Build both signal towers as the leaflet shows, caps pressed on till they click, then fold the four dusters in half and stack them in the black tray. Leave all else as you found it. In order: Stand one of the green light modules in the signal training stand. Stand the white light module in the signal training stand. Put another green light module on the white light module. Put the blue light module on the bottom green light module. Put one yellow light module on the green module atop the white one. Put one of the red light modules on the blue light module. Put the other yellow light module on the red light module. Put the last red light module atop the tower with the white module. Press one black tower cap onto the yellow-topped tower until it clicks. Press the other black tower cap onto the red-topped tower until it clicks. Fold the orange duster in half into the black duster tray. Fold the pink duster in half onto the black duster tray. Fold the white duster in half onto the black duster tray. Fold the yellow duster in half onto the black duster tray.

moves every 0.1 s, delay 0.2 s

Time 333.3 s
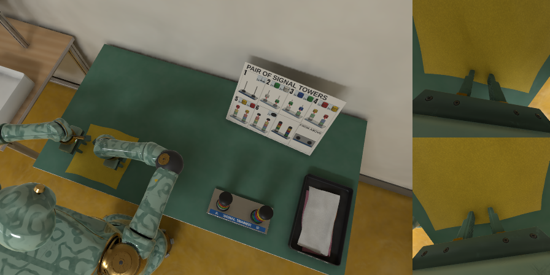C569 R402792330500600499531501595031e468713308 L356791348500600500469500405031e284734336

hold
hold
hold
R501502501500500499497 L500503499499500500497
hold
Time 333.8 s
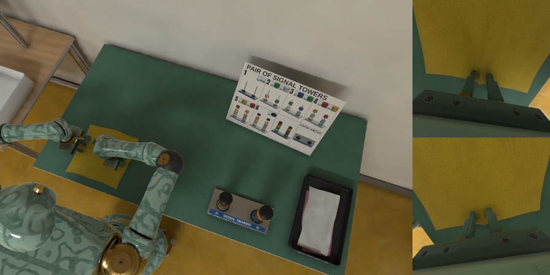C569 R402792330500600499531501595024e468713308 L356791348500600500469500405024e284734336

hold
hold
R501502501501500500496 L500503499499500500497
hold
L499503499499500500497
hold
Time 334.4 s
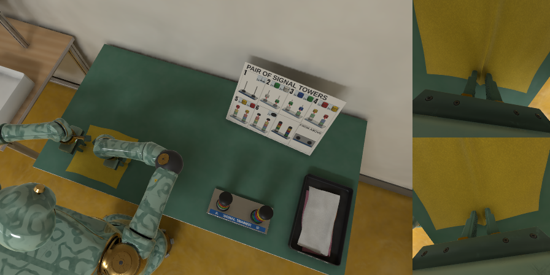C569 R402792330500600499531501595019e468712308 L356791348500600500469500405020e284734336

hold
hold
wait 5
R501502501500500500495 L500503499500500500496
hold
R501502501501500499497 L499502499
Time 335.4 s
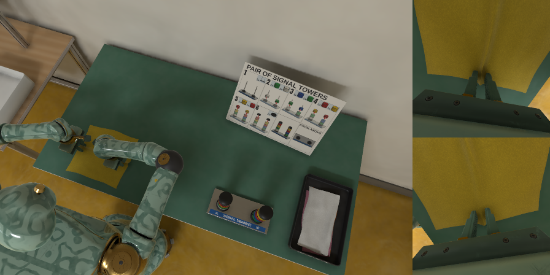C569 R402792330500600499531501595019e468713308 L356791348500600500469500405016e284734336

hold
hold
R501502501500501500497 L500502499499500500496
hold
L499503500499500500497
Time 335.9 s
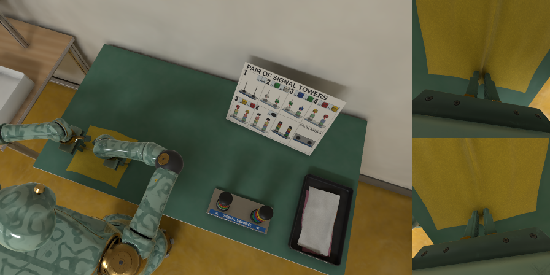C569 R402792330500600500531500595009e468712308 L356791348500600500469500405010e284734336

hold
L499503499500500500506
hold
hold
hold
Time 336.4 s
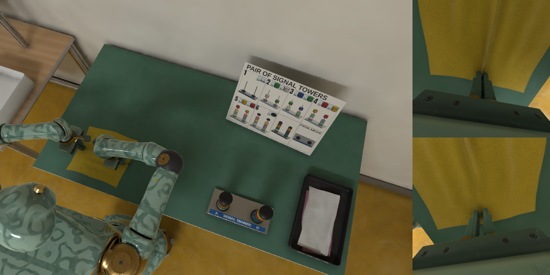C569 R402792330500600499532501595009e468713308 L356791348501600500469500405008e284734335

R501502501500500500495 L499503500499500501495
R501502501500500500495
R501502500501500499495 L500502500500500500500
hold
R501502500500500500500
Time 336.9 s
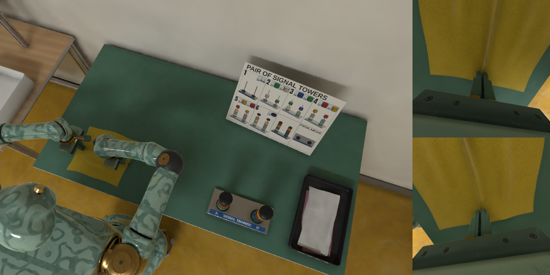C569 R402792330500600499531501595002e468713308 L356791348500600499469500405003e284734336

hold
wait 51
R501499500 L499499500
R501495500 L499495500
R501489499 L499489500
R501484499 L499484500
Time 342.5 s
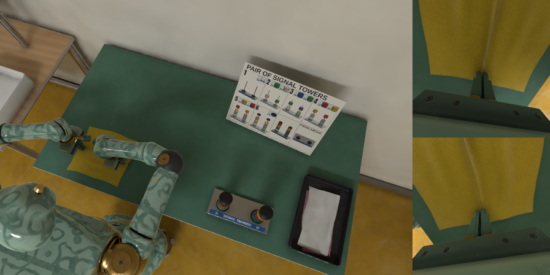C569 R402791330500600500531500595002e468712308 L356791348500600500469500405003e284734336

R500481499 L499481500
R500480500 L500480500
R500480500 L500480501500501501500
R500480500500501499500 L500480501
R500480500 L500480500
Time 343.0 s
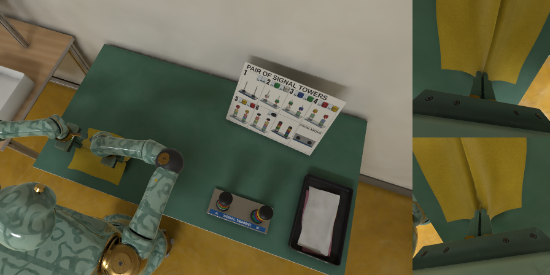C569 R402783330500600500531500595002e469706307 L356782348501600500469500405003e283729337

R500479500 L499480500
R500479500 L499480500
R500480501 L499480501
R499481501 L499480502
R498481501499501500500 L499482504500501500500
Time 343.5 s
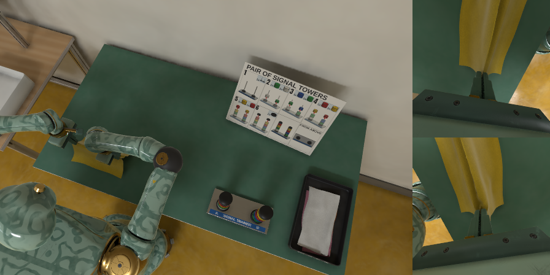C569 R402772331500600500532500595002e469698306 L356771349500600500468500405003e284722338

R498482501499502500500 L499482506500503500500
R497483502500503500500 L499483507500503500500
R497485502500503500500 L499485508500503501500
R497487502500503499500 L499487508501503501500
R498490502 L499491506501502500500
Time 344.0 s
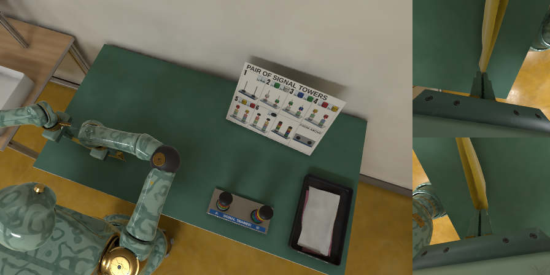C569 R401761332500600500535500594002e467691305 L355761351500600499465500406003e284716339

R498494501500502500500 L499494503500501500500
R499497500 L499497501500501500500
hold
hold
hold
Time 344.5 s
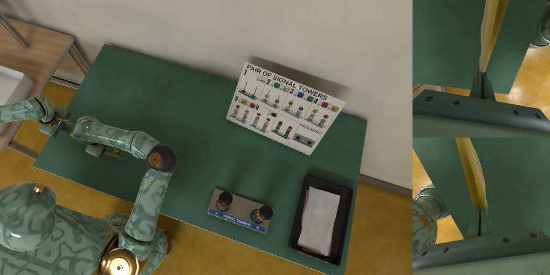C569 R400757333501600500539500592002e466688304 L355756354500600500462500408003e285714339

L500499500
hold
hold
hold
hold
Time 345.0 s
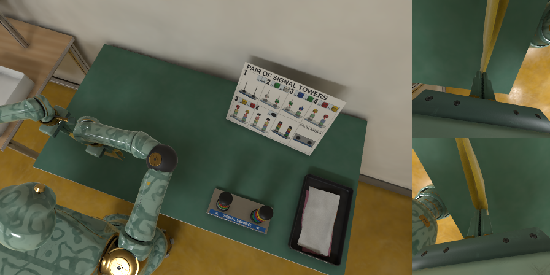C569 R400757333501600500539500592002e466688304 L355756354500600500462500408003e285714339

hold
hold
hold
hold
hold
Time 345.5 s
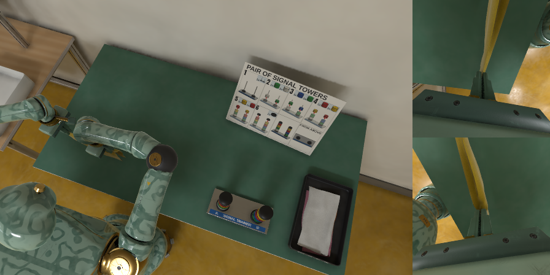C569 R400757333501600500539500592002e466688304 L355756354500600500462500408003e285714339

hold
hold
hold
hold
hold
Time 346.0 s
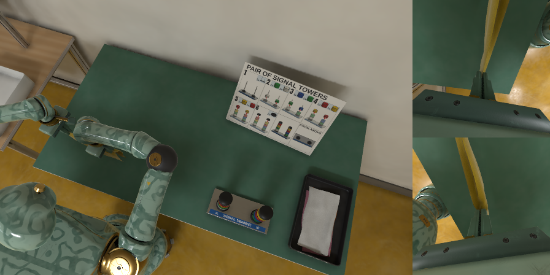C569 R400757333501600500539500592002e466688304 L355756354500600500462500408003e285714339

hold
hold
hold
hold
hold
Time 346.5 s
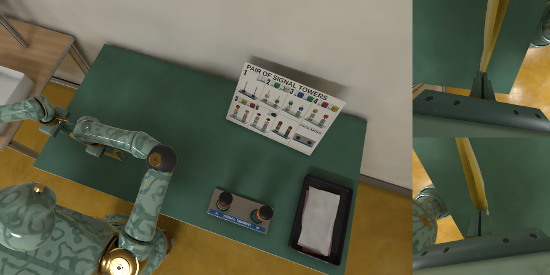C569 R400757333501600500539500592002e466688304 L355756354500600500462500408003e285714339

R499499500500502500500 L499499503500502500500
R497498500500504500500 L499498507500504500500
R495497501500506500500 L499498511500506500500
R493496502500508500500 L499497515500508500500
R491496502500510500500 L500496518501510500500
R490495503500510500500 L500495519501510500500
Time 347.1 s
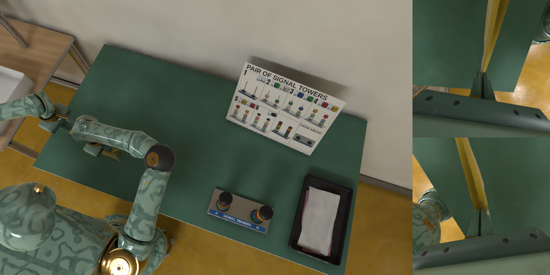C569 R398756333500600500545500589002e464687304 L355755358500600499455499411003e285714340

R490495503501510500500 L500495519501511501500
R490495503501511500500 L500496519501511500500
R489496504500511500500 L501496519500511500500
R488495504500511500500 L501495519500511500500
R488495504500511501500 L501495519501510500500e511505505
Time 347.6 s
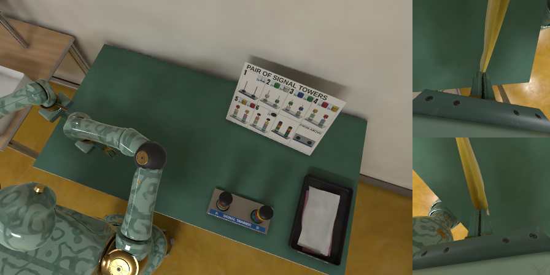C569 R392754335500600500562500578002e458684305 L355753369500600499438500422003e289715341

R488495504500511501500 L502495518501510500500
R488495505500511500500 L502496518501511500500
R488495505501511500500 L502496518501511500500
R487496505501511500500 L502495517501511500500
R487496505500510500500 L503495516501511500500
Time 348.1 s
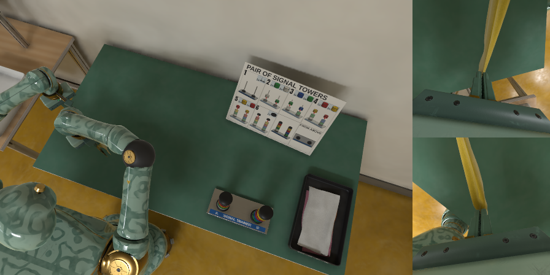C569 R386751338500600500577500563002e450681305 L356751379500600499423499436003e295717344

R488495505500509500500 L503496515501510500500
R490496505500508500500 L502496513501508500500
R492497503500507500500 L502497509501506500500
R495498502500505500500e496503501 L501498506501504500500
R498499501
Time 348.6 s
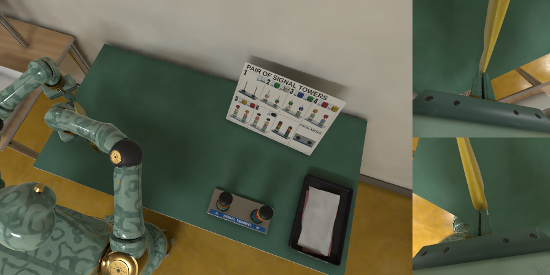C569 R379750342500600500587500549002e442680306 L357749388500600500413500452003e301717347

hold
L500499499500500500500
L500499499
hold
hold
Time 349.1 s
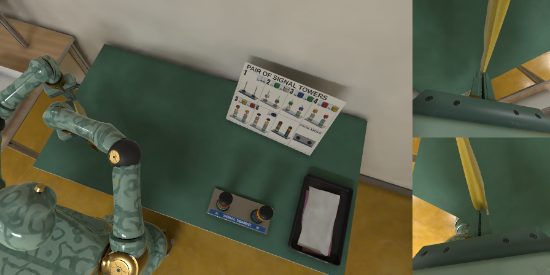C569 R378749342500600500589500546002e440681306 L357749389500600500411500454003e302718347

hold
hold
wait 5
B501495498
B502485495
B503475491
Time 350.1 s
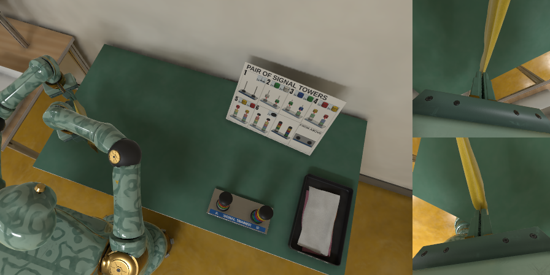C569 R378749342500600500589500546002e440681306 L357749389500600500411500454003e303718347

B504466487
B505457484
B506449482
B507443480
B507438478
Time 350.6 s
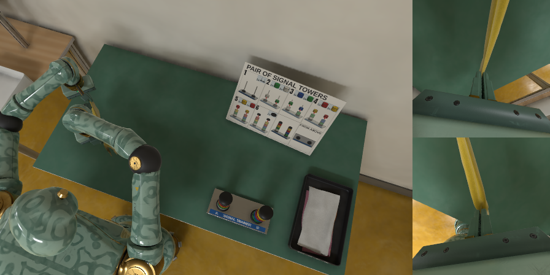C569 R398749339501600500591500542002e458681300 L379749386500600500410500457003e322718347

B508435476
B508434476
B507436477
R498499499 B507438478
B507443479
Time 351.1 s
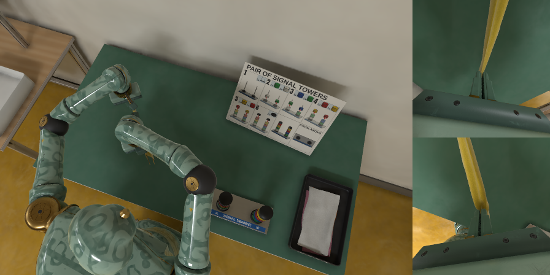C569 R441749329500600500594500534002e498681286 L426749378500600500406500465003e366718344

B506448481
B505455484
B505463487
B504473490
L498500501 B502483494
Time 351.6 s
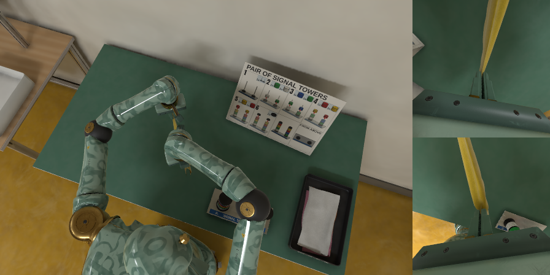C569 R478749317500600500596500527002e531681269 L467749367500600500404500473003e405718337

B501493497
B501496496
B504494491
B507489485
B509484478
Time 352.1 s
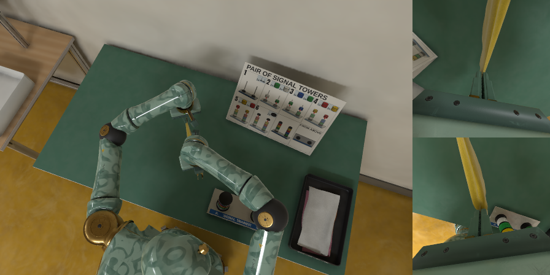C569 R488749314500600500597500525002e541681264 L479749364500600500403500475003e416718335

B511480472
B514476467
B516472462
B517469458
B518466456
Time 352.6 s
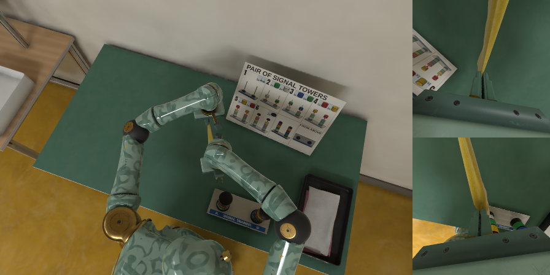C569 R509749310500600500599500516002e557681256 L504749361500600500401500484003e440718339

B520464452
B520464451
B520462450
B520462450
B520464452
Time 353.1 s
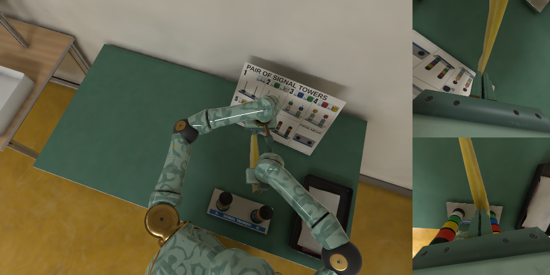C569 R549749298500600500600500498002e586681237 L553749349500600500400500502003e485718338

B519465454
B518467457
B517470460
B515473464
B513477469
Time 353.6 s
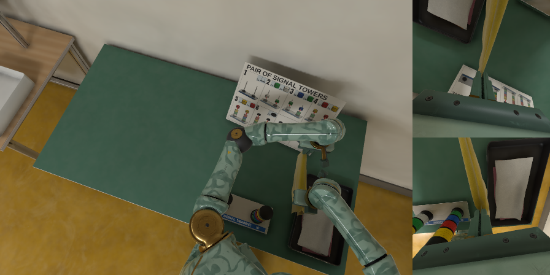C569 R587749279500600500598500480002e612681211 L600749328500600500402500520003e531718330

B510482475
B508486480
B505490487
B503495494
hold
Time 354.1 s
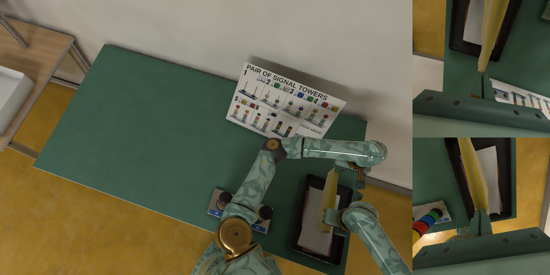C569 R607749263500600500595500469002e625681194 L626749311500600500405500531003e557718321

hold
hold
hold
hold
hold
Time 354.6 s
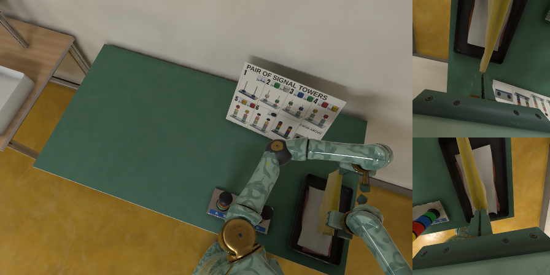C569 R609749262500600500595500468002e626681192 L628749309500600500405500532003e560718320

hold
hold
hold
hold
hold
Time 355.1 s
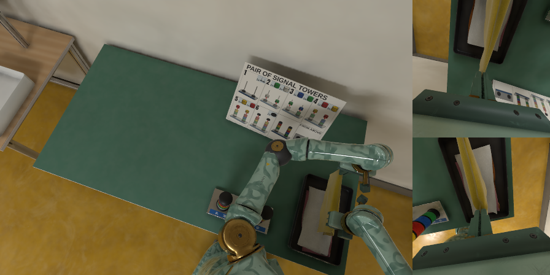C569 R609749262500600500595500468002e626681192 L628749309500600500405500532003e560718320

hold
hold
hold
hold
hold
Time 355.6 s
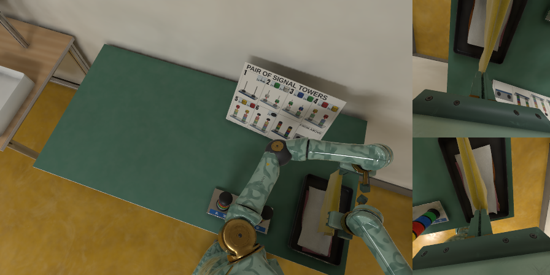C569 R609749262500600500595500468002e626681192 L628749309500600500405500532003e560718320

hold
hold
hold
hold
hold
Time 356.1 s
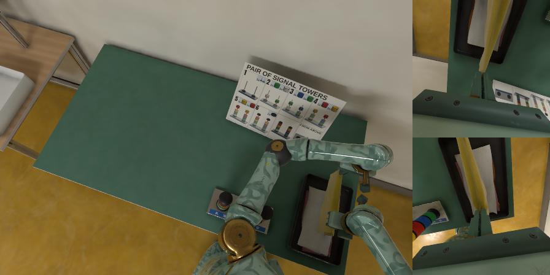C569 R609749262500600500595500468002e626681192 L628749309500600500405500532003e560718320

hold
hold
hold
hold
R496500498 L496500498
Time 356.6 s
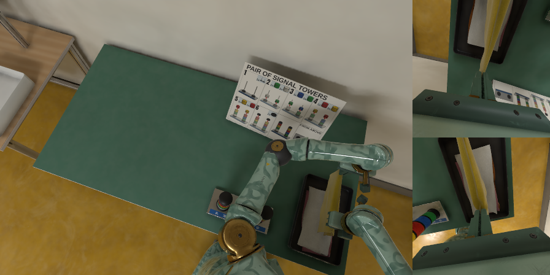C569 R609749262500600500595500468002e626681192 L628749309500600500405500532003e560718320

R491501496e502502499 L491500495
R486501493e505505498 L486500493
R483501491 L484501492
R481501490 L481502490
R478502489 L478502489
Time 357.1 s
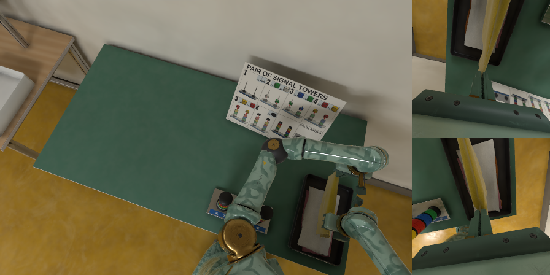C569 R605750260500600500595500468002e627682192 L624749307500600500405500531003e557718321

R477502489 L478501489
R477502489500501500500 L478502489500501501500
R479503490 L479503489
R481505491 L481505491
R485509494 L486508494
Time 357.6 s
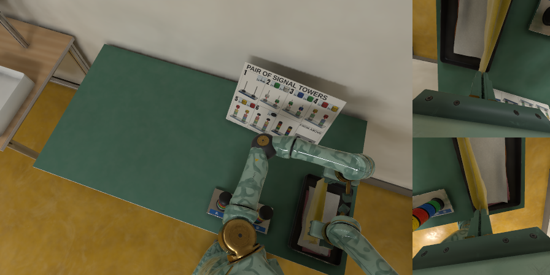C569 R593751254501600500594499467002e626678191 L613750302500600500405500532003e548718325

R490511497 L491511496499501500500
R496511499 L495510499
R498509499 L498509499500500500500
R500509499501500501500 L500509499
R501510499 L501510499501500501500
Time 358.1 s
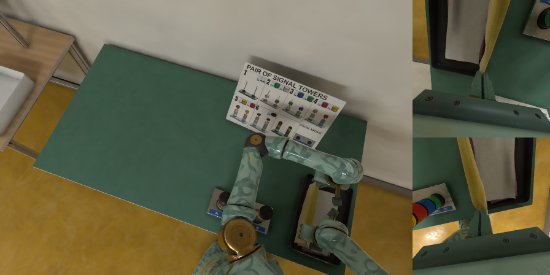C569 R587756252500600499594500467002e624679193 L607755299500600500405500533003e543720327

R502510498500500501500 L502509499
R504509498500500502500 L503508498501500502500
R506506498501500502500 L506506497501500502500
R508504496501500502500 L509504497501501502500
R509503495501500503500 L509503497501501503500
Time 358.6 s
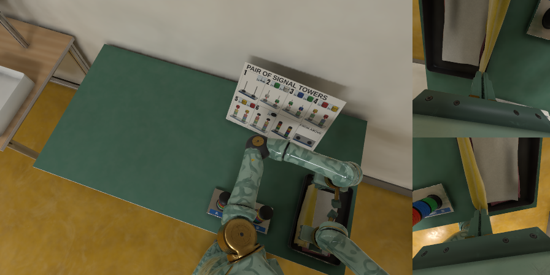C569 R589762251498600500594502467002e627683193 L609761299497600501405497532003e544723326

R510502496501500503500 L509502496501500503500
R510502496501500503500 L510501496501500502500
R510502495501500503500 L511501496502500502500
R510502495501500503500 L510501496502500503500
R509502496501500504500 L509502496501500503500
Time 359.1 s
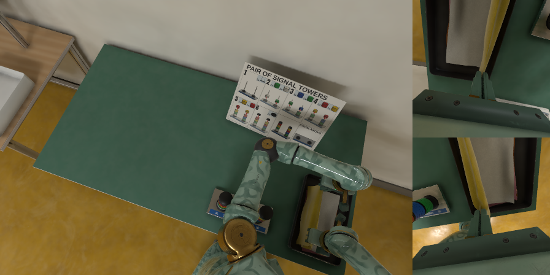C569 R594763250492600503594508467002e633686188 L614762297492600503406492533003e552723323

R509502496501500504500 L509503497501500503500
R509503496501500503500 L509503497502500503500
R509504496501500503500 L509503496502500503500
R508505496501500503500 L509505496501500503500
R509506496501500503500 L509506497501500503500
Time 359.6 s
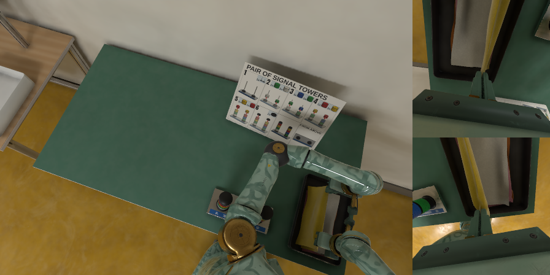C569 R600765248486599505593515468002e639690182 L620764295486599505407485532003e560721320

R508505496501500503500 L508505497502500503500
R504503497 L505502498
R500500499500500501500
L499499501500500500500
hold
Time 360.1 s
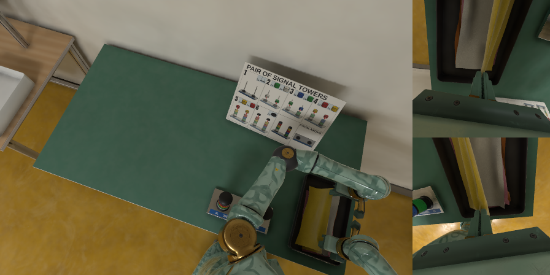C569 R604767246481598507593520468002e643694178 L624767293481598507407480532003e566721315

R500500499
hold
hold
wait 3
R501500499 L500500500
R503500498500499501500 L501500499500499501500
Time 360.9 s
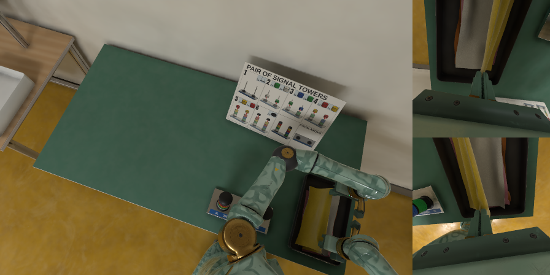C569 R604767246481598507593521468002e643695178 L624767294481598507407480532003e566721315

R505500497500498501500 L502500499500498501500
R507500496500497501500 L503500499501497501500
R508500496500497501500 L503500498501497501500
R509500496501497502500 L503500498501497502500
R509501496501497502500 L503501498500497502500
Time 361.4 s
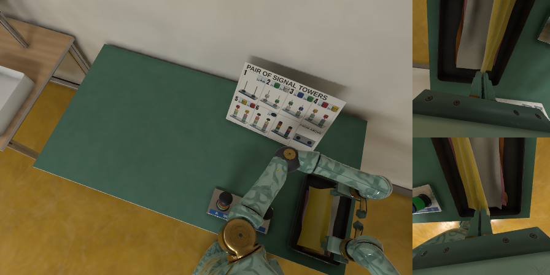C569 R606768245479598506593522471002e644696176 L625767293479598507407478528003e568721314

R508503497500498502500 L504503498500498501500
R506504498 L504505499501499501500
R505505497500500501500 L505506499501500502500
R504506497500500502500 L505506498
R503506498 L504505497501501501500
